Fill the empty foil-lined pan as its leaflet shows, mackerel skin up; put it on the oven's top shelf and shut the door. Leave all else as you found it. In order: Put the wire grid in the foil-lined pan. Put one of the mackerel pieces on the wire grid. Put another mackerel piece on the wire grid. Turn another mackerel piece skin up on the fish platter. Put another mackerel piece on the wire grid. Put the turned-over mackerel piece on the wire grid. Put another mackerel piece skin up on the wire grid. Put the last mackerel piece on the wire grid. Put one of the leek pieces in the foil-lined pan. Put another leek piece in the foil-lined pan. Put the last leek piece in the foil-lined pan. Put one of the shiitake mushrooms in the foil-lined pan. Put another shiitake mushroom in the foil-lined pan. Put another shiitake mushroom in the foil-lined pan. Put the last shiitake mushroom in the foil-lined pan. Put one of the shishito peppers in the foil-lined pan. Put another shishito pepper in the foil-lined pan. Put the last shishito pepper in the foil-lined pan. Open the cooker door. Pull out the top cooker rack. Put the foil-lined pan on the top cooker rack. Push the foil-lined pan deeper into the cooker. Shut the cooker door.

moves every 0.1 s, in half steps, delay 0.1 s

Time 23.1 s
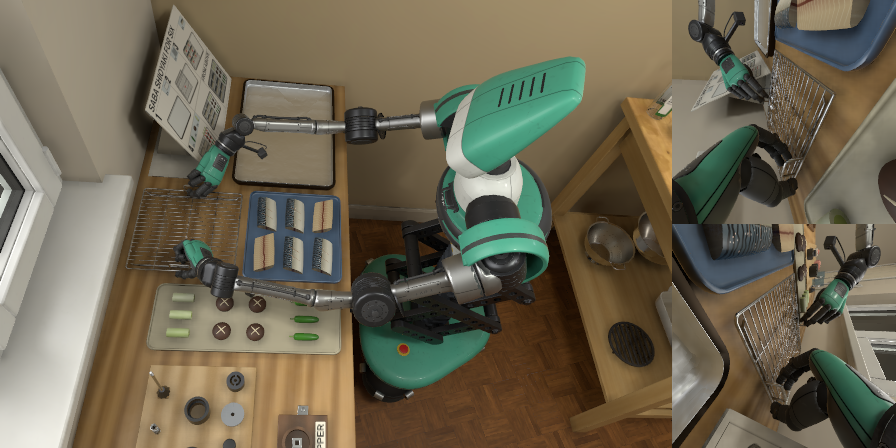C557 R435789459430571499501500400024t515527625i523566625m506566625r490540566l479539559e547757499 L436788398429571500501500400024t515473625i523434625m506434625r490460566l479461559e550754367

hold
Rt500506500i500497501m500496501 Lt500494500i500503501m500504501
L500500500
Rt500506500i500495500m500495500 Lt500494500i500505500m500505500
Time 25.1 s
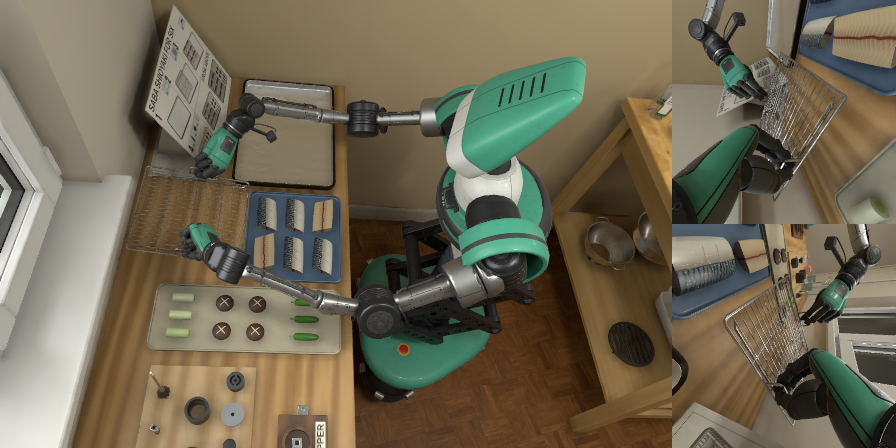C557 R441770459429571499501500400000t515544623i523553624m507552625r490540559l479540553e549757506 L442770398429571500500500400000t515455623i523447625m506447625r491460559l479460553e552755360

Rl500501499 Li499505498r499499498
Rr499501499l500501499 Lr499499499l500499499
R501496498 L503496500
Rr499501499l500501499 Lr500498499
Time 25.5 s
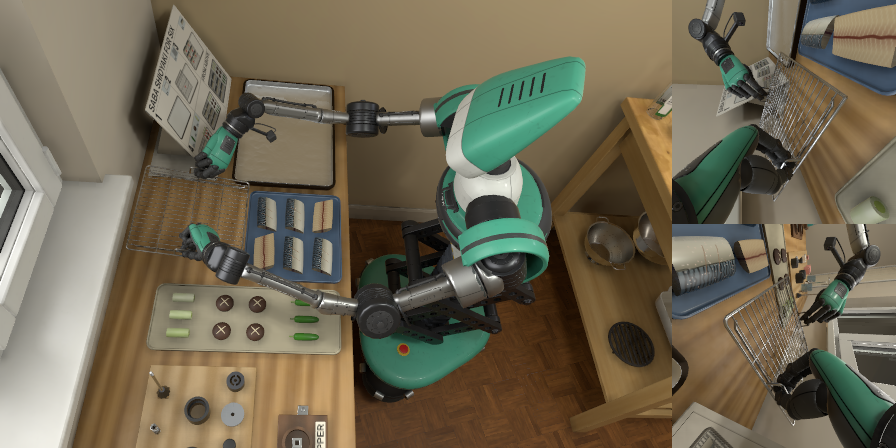C557 R441770460429571499501500400000t515544623i523553624m507552625r490541557l479541552e549757506 L442770399429571500500500400000t515455623i523447625m507447625r490459557l479459552e552755360

Rr500501499
hold
hold
R528496500500502500500 L526498500500498500500
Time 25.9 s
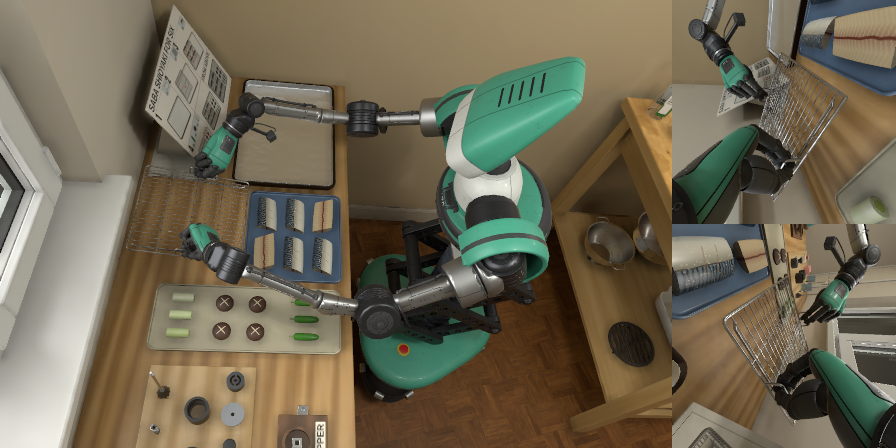C557 R441770459429571499501500400000t515544623i523553624m507552625r490542556l478542551e549757506 L442769398429571500500500400000t515455623i523447625m507447625r490457556l478458551e552755360

R558494501r500501500 L556496502
R590494501 L590494501e552550437
R607490503 L607490503
R617492503500500500500 L617492503
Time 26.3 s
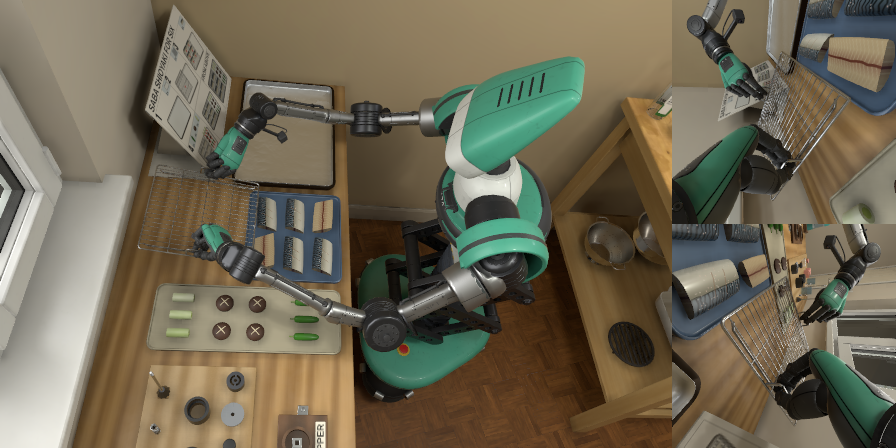C557 R448770459429571500500500400000t515544623i523553624m507552625r490543556l478542551e554763512 L449769398429571499501500400000t515455623i523447625m507448625r490457556l478458551e558761353

R619494507 L617492509
R615496517 L615494517
R612496530 L611494532
R601496550 L602496553
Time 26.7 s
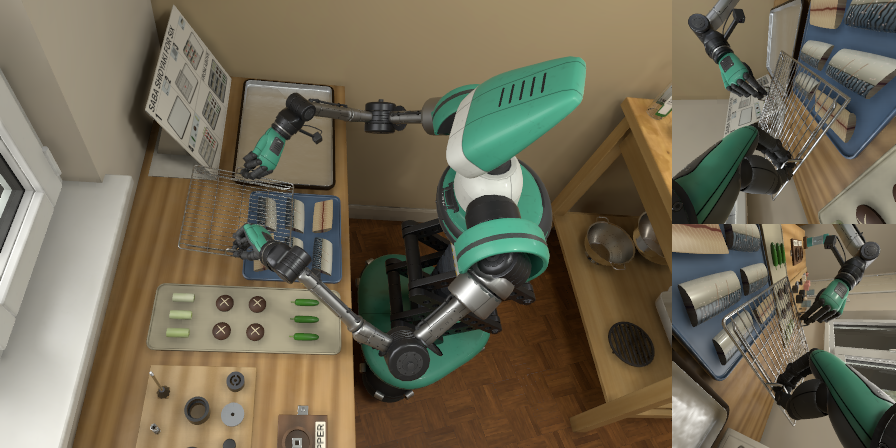C557 R474768461429570500500500400000t515544623i523553624m507552625r490543556l478542551e567772525 L475768400429570499501500400000t515455623i523447625m507448625r490457556l478458551e572769340

R589498571 L587498574
R567500592m499496498 L566500593500502497500
R548502605 L547502606
R528504614 L528502614500502500500
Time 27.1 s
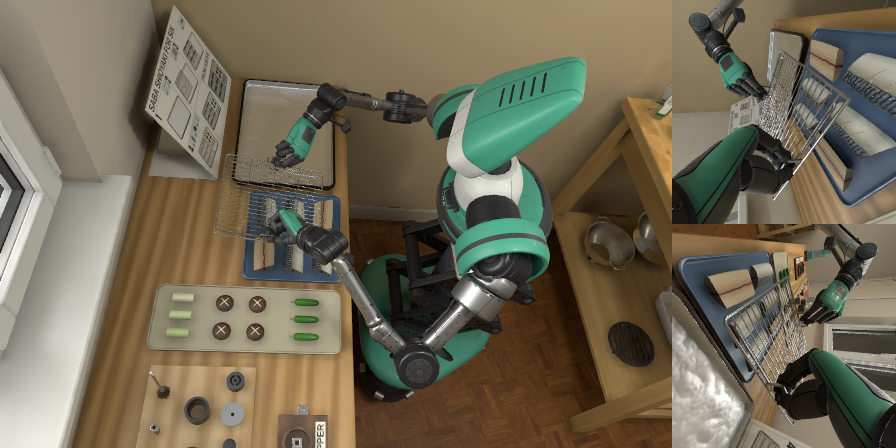C557 R492768474429570500500500400000t515544623i523553624m507552625r490543556l478542551e583773540 L493767413429571499501500400000t515456623i523448625m507448625r490457556l478458551e576773339

R515504616500502500500 L517504618
R510504617 L511504618500502500500
R507502617 L509502619e462508588
R507502617 L507502617
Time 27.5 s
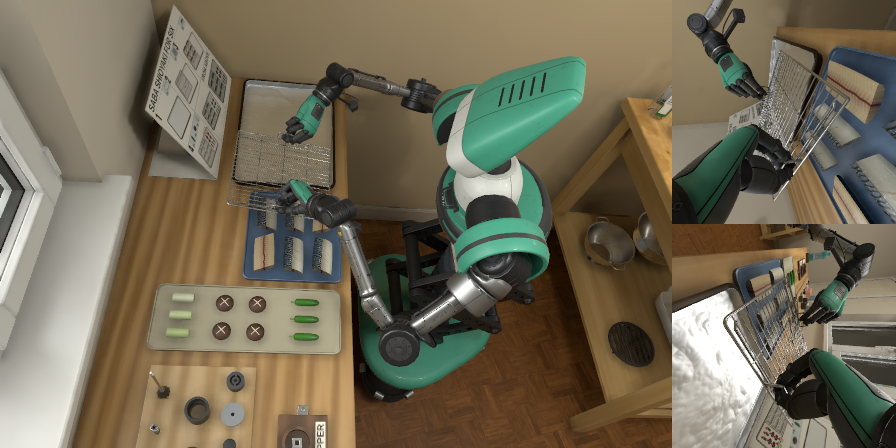C557 R497769497429570500499499400000t515544623i523552624m506552625r490543556l478542551e598769550 L497768436429571499500500400000t515456623i523448625m507448625r490457556l478458551e568775353

R509504619 L509504619
R509504619501502498500 L509502619e463476573
R507504614 L508502613e465470567
R505502595 L506502593
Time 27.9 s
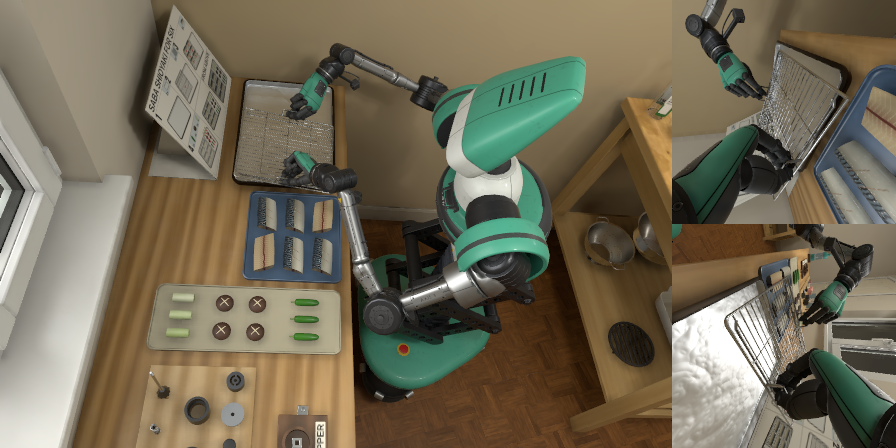C557 R498769521429570500499499400000t515543623i523552624m506551625r490543556l478542551e605768552 L499769460430571499500499400000t515456624i523448625m507448625r490457556l478458551e561774370

R505502569 L505504569
R502500538 L504500537502502501500
R501498514
hold
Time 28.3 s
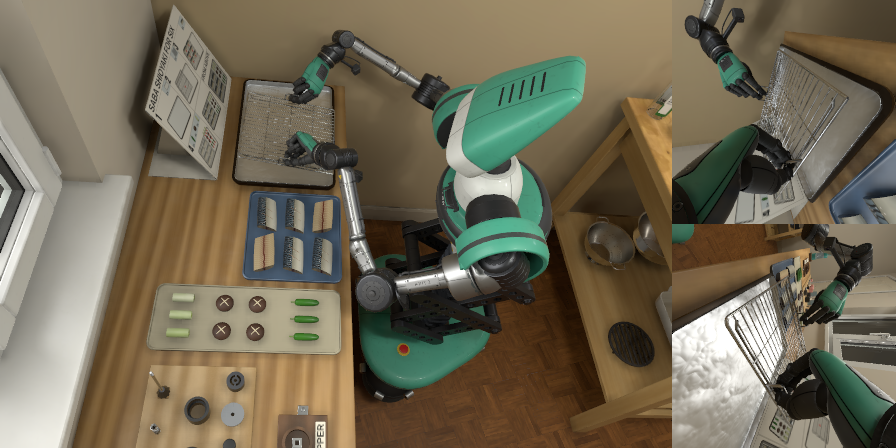C557 R499770536429570500499499400000t515543623i523552624m506552625r490543556l478542551e606767552 L499770475429571500500500400000t515456624i523448625m507448625r490457556l478458551e558771381

hold
R493524505 L495522503
R488548508503500500500 L489546507
R489558507 L491560505
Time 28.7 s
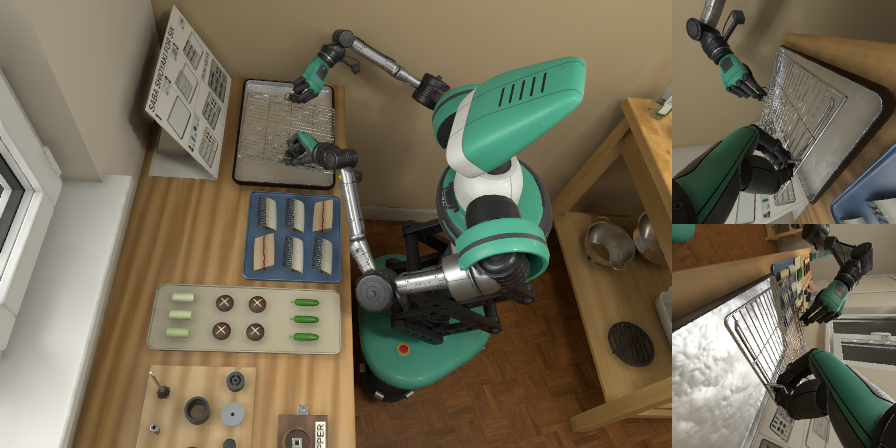C557 R499771536429570501499500400000t515544623i523552624m506552625r490543556l478542551e606767552 L499771475429571500499500400000t515456624i523448625m507448625r490457556l478458551e558771381

R495550503 L496552502
R500546500 L500546500
R500540500 L501540498
R500536500 L501536498
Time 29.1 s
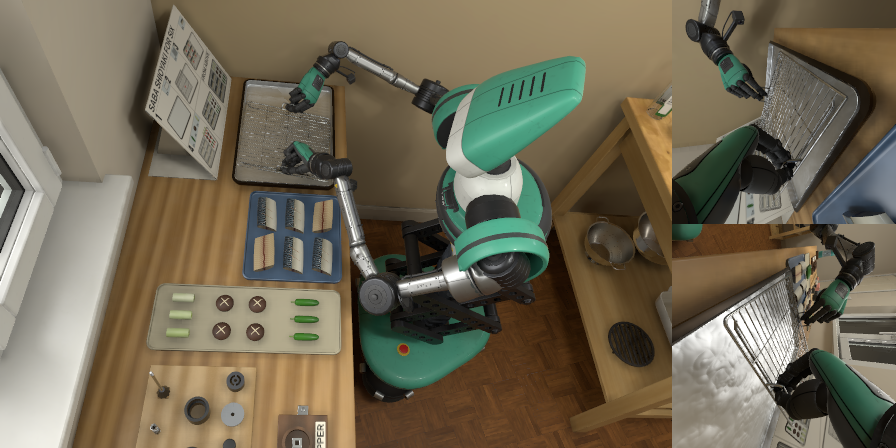C557 R497782537429571501499501400000t515544623i523552624m506552625r490543556l478542551e607770550 L498781476429571500500500400000t515456624i523448625m507448625r490457556l478458551e561775380

R500532500t500505499i500498500m500499499r500499502l500499501 L500532500
R500518500t500501500i500499500m500500499 L500520500t501497498i500500499m499500498r500501502l500501501
Rt500498500i500501500m500501500l500500501 Lt500508500i501492500m500493499r500501504l501502505
Rt500498500i500503500m500502500l500500501 Lt500515501i501487501m500488500r500503507
